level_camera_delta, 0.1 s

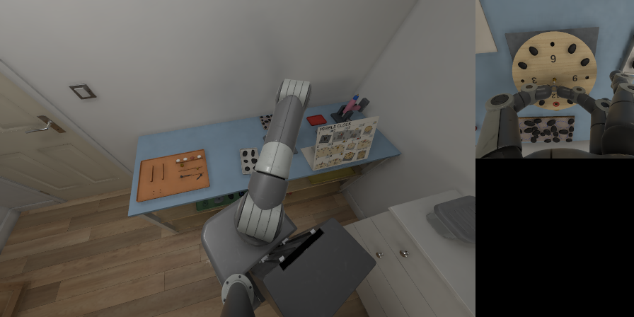R 313 851 736, 0 100 0, -99 0 -11, 8, tips 0 -18 158, 30 105 171, 0 14 160, -30 106 171. Base. Head -34 57. Camera 939, 0 83 55, 100 0 0

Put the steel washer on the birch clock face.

R499502500500500500492t500503499i500500500m500495498r500501499 B500500500 E500500
